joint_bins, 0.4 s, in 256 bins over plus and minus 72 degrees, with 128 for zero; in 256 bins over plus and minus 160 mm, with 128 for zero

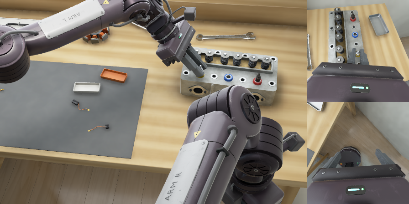R joints 134 26 -136 79 -76 42 132, 565 -242 166, 0 0 -100, 0 -100 0, 110. L joints 93 6 -109 15 -50 47 61, 779 104 84, 33 -58 -74, -87 -50 0, 13. Torso joints 637. Camera 286 -410 875, 34 51 -79, 80 -60 -4

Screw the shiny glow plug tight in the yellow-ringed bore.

128 128 128 128 128 128 128 255 128 128 127 128 129 129 128 55 128
